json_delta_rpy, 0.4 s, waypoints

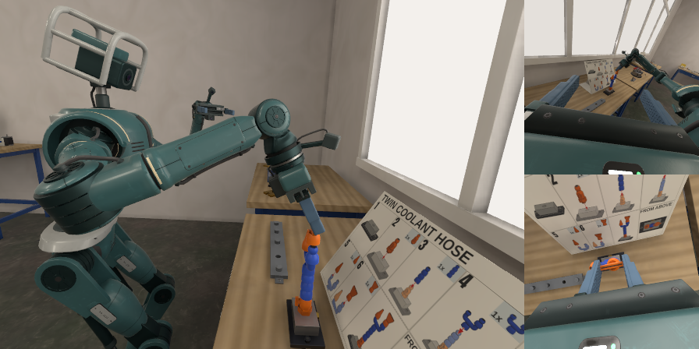R 508 -533 261, 44 -14 -89, -31 -95 0, 37. L 409 130 461, 30 -95 -7, -95 -30 4, 110. Base. Camera 285 -912 455, 28 93 -24, 96 -28 3

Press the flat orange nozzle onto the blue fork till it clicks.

{"right": {"position": {"x": 2.3, "y": 0.3, "z": -20.5}, "rotation": {"roll": 0.0, "pitch": 0.0, "yaw": 0.2}, "grip": 0.00}, "left": {"position": {"x": 0.1, "y": -0.3, "z": 0.2}}}
